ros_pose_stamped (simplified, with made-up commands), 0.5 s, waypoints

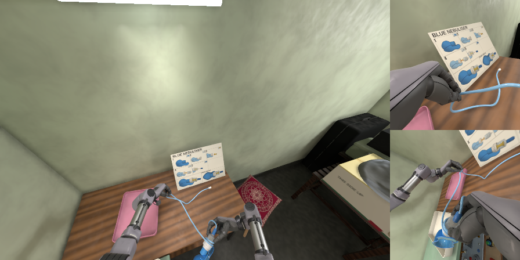R 406 -61 224, -77 63 -5, 59 68 -44, 27, tips 13 29 124, 23 71 125, 5 72 126, -12 43 56, -28 40 51. L 630 226 126, 13 -44 -89, -99 3 -16, 0, tips 15 -39 126, 21 -53 126, 5 -51 127, -11 -47 122, -28 -49 110. Base. Head 6 40. Camera 245 9 1028, 76 8 -64, 10 -99 0
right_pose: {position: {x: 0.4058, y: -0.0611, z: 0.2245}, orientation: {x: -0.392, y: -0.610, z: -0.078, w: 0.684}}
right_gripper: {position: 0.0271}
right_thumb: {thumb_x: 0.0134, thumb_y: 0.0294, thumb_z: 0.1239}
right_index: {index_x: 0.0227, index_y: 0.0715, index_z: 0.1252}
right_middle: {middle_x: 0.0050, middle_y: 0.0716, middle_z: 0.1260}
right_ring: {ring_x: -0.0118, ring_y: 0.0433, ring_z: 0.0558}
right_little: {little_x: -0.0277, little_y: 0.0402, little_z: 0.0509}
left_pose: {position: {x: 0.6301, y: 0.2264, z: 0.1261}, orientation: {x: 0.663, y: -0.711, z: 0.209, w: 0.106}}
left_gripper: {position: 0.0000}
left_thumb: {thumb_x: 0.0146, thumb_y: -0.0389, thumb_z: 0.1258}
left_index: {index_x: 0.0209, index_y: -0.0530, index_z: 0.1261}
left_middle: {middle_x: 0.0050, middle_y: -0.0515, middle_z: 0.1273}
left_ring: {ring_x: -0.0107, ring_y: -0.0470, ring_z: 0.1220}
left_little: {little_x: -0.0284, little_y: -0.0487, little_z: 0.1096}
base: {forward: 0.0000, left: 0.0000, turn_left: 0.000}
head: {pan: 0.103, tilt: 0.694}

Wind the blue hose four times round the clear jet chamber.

right_pose: {position: {x: 0.3870, y: -0.0731, z: 0.3145}, orientation: {x: -0.289, y: -0.475, z: -0.262, w: 0.789}}
right_gripper: {position: 0.0127}
right_thumb: {thumb_x: 0.0211, thumb_y: 0.0730, thumb_z: 0.1011}
right_index: {index_x: 0.0207, index_y: 0.0479, index_z: 0.1173}
right_middle: {middle_x: 0.0050, middle_y: 0.0461, middle_z: 0.1153}
right_ring: {ring_x: -0.0117, ring_y: 0.0434, ring_z: 0.0558}
right_little: {little_x: -0.0273, little_y: 0.0393, little_z: 0.0508}
left_pose: {position: {x: 0.6064, y: 0.1636, z: 0.1361}, orientation: {x: 0.639, y: -0.696, z: 0.264, w: 0.194}}
left_thumb: {thumb_x: 0.0169, thumb_y: -0.0594, thumb_z: 0.1180}
left_index: {index_x: 0.0198, index_y: -0.0430, index_z: 0.1221}
left_middle: {middle_x: 0.0050, middle_y: -0.0431, middle_z: 0.1231}
left_ring: {ring_x: -0.0103, ring_y: -0.0470, ring_z: 0.1220}
left_little: {little_x: -0.0288, little_y: -0.0491, little_z: 0.1096}
base: {forward: 0.0001, left: 0.0001, turn_left: 0.000}
head: {pan: 0.101, tilt: 0.694}
